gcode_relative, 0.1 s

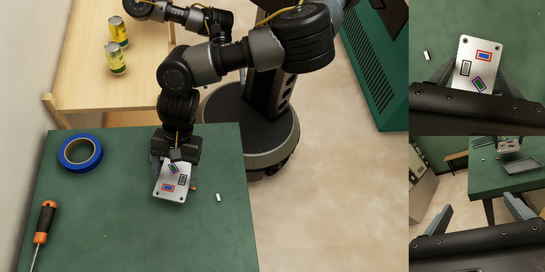R 367 162 54, 57 76 -31, 80 -60 0, 100. L 669 311 58, 32 23 -92, 58 -81 0, 80. Camera 859 633 816, -36 -41 -84, -76 65 1

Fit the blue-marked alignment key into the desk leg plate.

T2 G91 G1 X21.4 Y2.3 Z-4.1 A-0.5 B0.0 C-2.0 S65.6
